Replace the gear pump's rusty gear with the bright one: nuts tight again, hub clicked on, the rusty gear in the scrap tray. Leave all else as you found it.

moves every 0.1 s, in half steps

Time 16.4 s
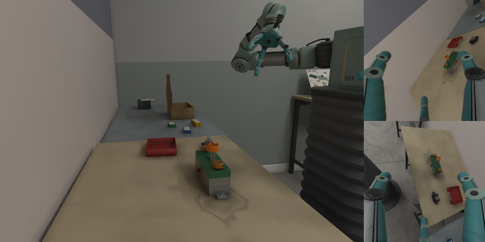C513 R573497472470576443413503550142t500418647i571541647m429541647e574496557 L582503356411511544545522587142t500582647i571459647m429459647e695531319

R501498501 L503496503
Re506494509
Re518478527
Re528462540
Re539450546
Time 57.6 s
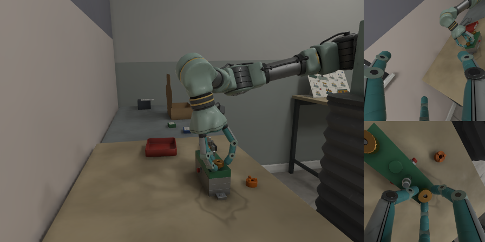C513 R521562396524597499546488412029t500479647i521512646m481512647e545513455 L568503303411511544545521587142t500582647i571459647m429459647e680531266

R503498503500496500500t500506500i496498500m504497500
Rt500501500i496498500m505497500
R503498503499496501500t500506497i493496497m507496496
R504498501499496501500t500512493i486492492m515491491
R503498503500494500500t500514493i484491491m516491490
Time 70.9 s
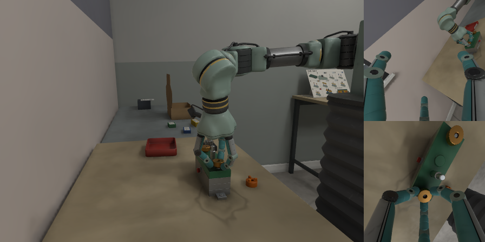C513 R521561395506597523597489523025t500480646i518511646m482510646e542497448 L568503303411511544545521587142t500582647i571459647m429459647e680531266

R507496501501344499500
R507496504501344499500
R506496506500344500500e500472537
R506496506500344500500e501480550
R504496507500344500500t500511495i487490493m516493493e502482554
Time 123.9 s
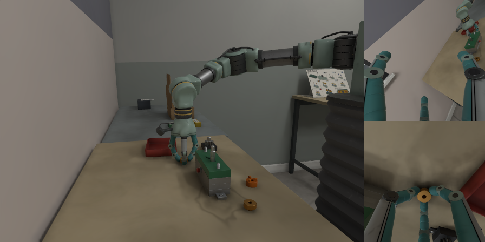C513 R499580446500600500497500600024t500480646i517510646m482510646e550498489 L568503303411511544545521587142t500582647i571459647m429459647e680531266

Rt500498500i502501500m498501500
Rt500497500i503501500m497501500
Rt500496500i503502500m497502500
Rt500488500i511506500m490506500
Rt500481500i517510500m483510501
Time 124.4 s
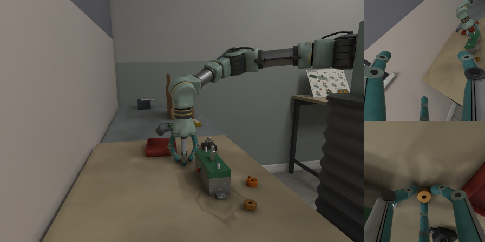C513 R499580446500600500496500600037t500473647i523513647m477513646e550498489 L568503303411511544545521587142t500582647i571459647m429459647e680531266

Rt500476500i522513500m478513501
Rt500475500i523514500m476514500
Rt500480500i518511500m482511500
hold
Ri505503499
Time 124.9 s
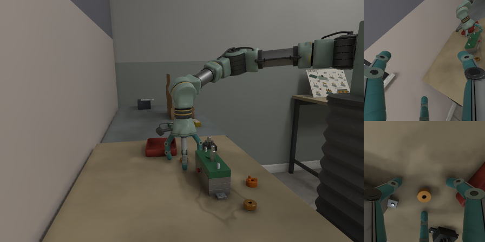C513 R499580446500600500496500600104t500439647i552530647m448530647e550498489 L568503303411511544545521587142t500582647i571459647m429459647e680531266

hold
hold
R504496501
R504494501
R503480503
R501464501
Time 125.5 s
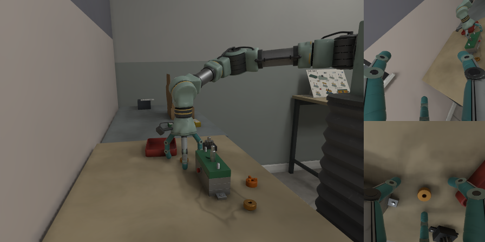C513 R499579446500600500496500600108t500438647i554531646m447531647e550497489 L568503303411511544545521587142t500582647i571459647m429459647e680531266

R501442501
R503426500500502500500
R506414497500506500500
R511414489500516500500
R523428472500534500500
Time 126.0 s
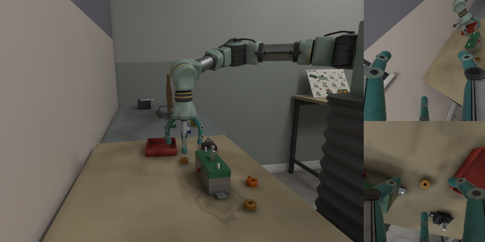C513 R500564445500600500501500600108t500438647i554531646m447531647e551489491 L568503303411511544545521587142t500582647i571459647m429459647e680531266

R533446454500556500500
R541466437500576500500
R550480425500588500500
R553488420500596500500
R556492420500598500500e485518467
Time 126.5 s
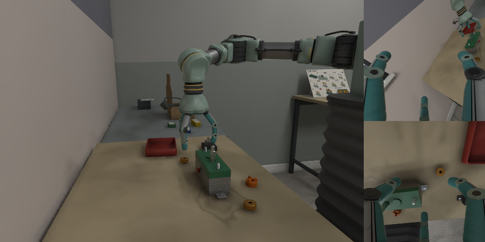C513 R508558432500600500552500585108t500438647i554531646m447531647e550487488 L568503303411511544545521587142t500582647i571459647m429459647e680531266

R556492420500600500500e483524463
R556494420500600500500
R553494423500596500500
R550500425500590500500
R540518441500572500500
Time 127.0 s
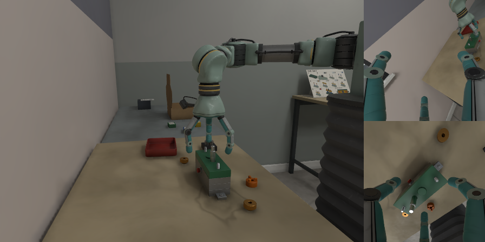C513 R518558416500600501593500535108t500438647i554531646m447531647e547491481 L568503303411511544545521587142t500582647i571459647m429459647e680531266

R531540458499554499500
R519550479499532501500
R510550493
R503534500
hold
